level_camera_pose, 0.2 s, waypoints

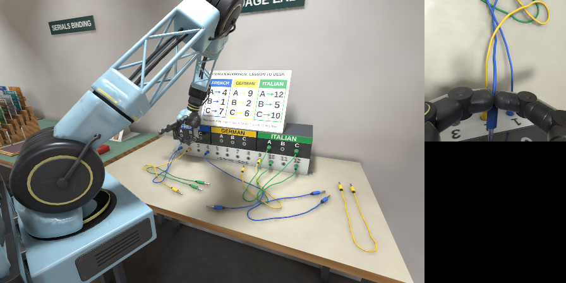R -162 385 1004, -35 94 3, -86 -34 37, 0, tips 0 -14 158, 30 116 164, 0 8 160, -30 116 164. Base. Camera 501, -1 36 93, 100 2 0
R460596501465594503414466537000t500500500i500500500m500500500r500500500 B500500500

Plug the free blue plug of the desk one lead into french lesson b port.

R460596501465594503413467537000t500505498i500495503m500491496
